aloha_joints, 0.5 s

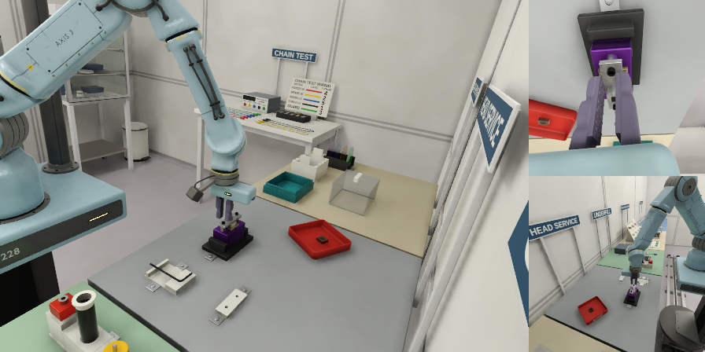R joints -43 41 -6 113 0 31 -74, 425 298 105, 0 0 -100, -99 -14 0, 12. Torso joints 576. Camera 824 -240 498, -44 81 -39, 85 51 10
[-0.759, 0.712, -0.099, 1.975, 0.007, 0.535, -1.290, 0.17, 0.576]

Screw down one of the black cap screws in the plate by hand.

[-0.538, 0.727, 0.180, 1.983, -0.414, 0.521, -2.038, 0.17, 0.576]
